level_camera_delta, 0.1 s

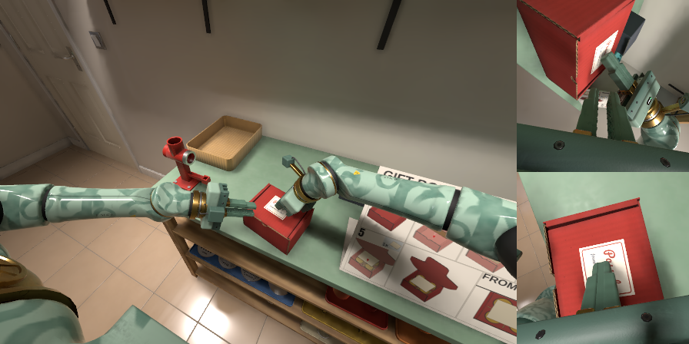R 64 480 377, -40 86 32, 63 1 78, 0. L -22 442 333, 92 35 17, 28 -89 35, 12. Base. Head 25 43. Camera 582, 0 68 74, 100 0 0

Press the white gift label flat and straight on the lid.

R494495493500500500500 L500500500 B500500500
